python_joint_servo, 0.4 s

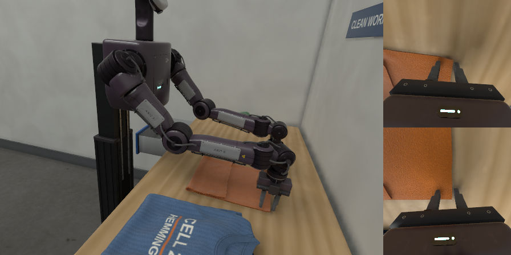R joints 41 -4 -3 49 -19 -93 -66, 627 -142 817, -5 0 -100, 100 0 -5, 34. L joints 42 -9 -9 47 10 -92 92, 629 115 816, -6 0 -100, 100 0 -6, 34. Torso joints 761. Base. Camera 528 -904 1372, -25 90 -36, 95 29 7
right.servo_j([0.716, -0.078, -0.057, 0.848, -0.336, -1.618, -1.144])
right.gripper.move(0.034)
left.servo_j([0.729, -0.148, -0.150, 0.814, 0.180, -1.604, 1.599])
left.gripper.move(0.034)
torso.move(0.761)
base.move(0.000, 0.000, 0.000)

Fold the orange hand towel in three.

right.servo_j([0.721, -0.076, -0.061, 0.832, -0.334, -1.606, -1.145])
left.servo_j([0.731, -0.150, -0.148, 0.798, 0.180, -1.591, 1.599])
